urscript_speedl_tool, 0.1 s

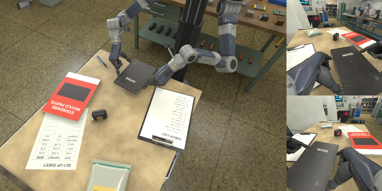R -89 723 671, 51 80 -31, -52 0 -85, 73, tips 8 -12 122, 11 108 122, 6 44 75, -10 40 67, -21 39 59. L 49 723 589, -53 80 30, 50 0 87, 73, tips 7 12 122, 10 -107 122, 6 -44 75, -10 -40 67, -21 -39 59. Camera 778, 2 83 56, 100 -2 0

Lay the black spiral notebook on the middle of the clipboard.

speedl(in_tool([0.000, 0.000, 0.000, 0.00, 0.00, 0.00]), a=5) # right
rq_move(70) # right
set_thumb([0.014, 0.003, 0.001]) # right
set_index([0.017, -0.012, 0.003]) # right
set_middle([0.000, 0.000, 0.000]) # right
set_ring([0.000, 0.000, 0.000]) # right
set_little([0.000, 0.000, 0.000]) # right
speedl(in_tool([0.000, 0.000, 0.000, 0.00, 0.00, 0.00]), a=5) # left
rq_move(69) # left
set_thumb([0.013, -0.001, -0.004]) # left
set_index([0.018, 0.009, 0.000]) # left
set_middle([0.000, 0.000, 0.000]) # left
set_ring([0.000, 0.000, 0.000]) # left
set_little([0.000, 0.000, 0.000]) # left
